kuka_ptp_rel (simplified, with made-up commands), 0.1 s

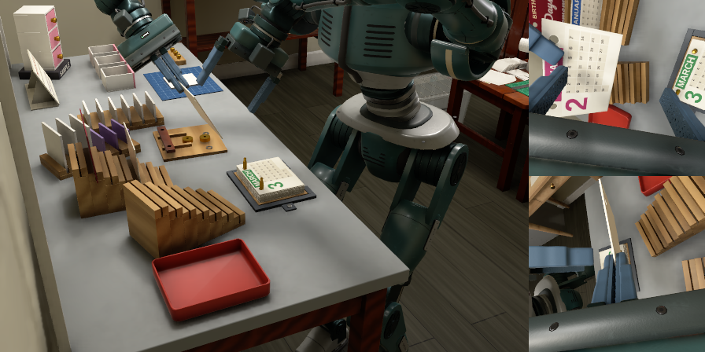R joints 113 54 -110 95 -34 66 -30, 459 -148 1044, -11 72 -69, 82 -33 -47, 1. L joints 119 8 -101 116 -103 65 -4, 390 -93 1023, 50 -29 -82, -72 40 -57, 110. Torso joints 355. Base. Camera 1125 682 1464, -63 -59 -51, -68 73 0

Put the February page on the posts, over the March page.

R: PTP_REL {A1 -1.12, A2 0.22, A3 -0.14, A4 -1.40, A5 1.91, A6 1.66, A7 1.09}
R: GRIP(0.4)
L: PTP_REL {A1 -0.34, A2 -0.21, A3 -0.92, A4 0.37, A5 -4.05, A6 -0.56, A7 2.08}
